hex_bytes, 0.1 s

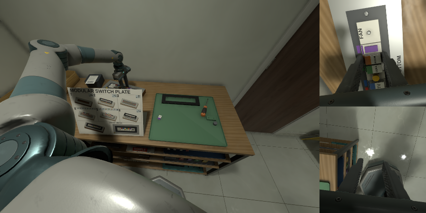R 602 425 10, 0 100 1, -12 0 -99, 44. L -282 593 696, 0 100 0, -34 0 -94, 44. Base. Head 27 50. Camera 666, 0 77 64, 100 0 0

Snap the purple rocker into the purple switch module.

800800800800800800A7180080078D8008008009BA800800800800800
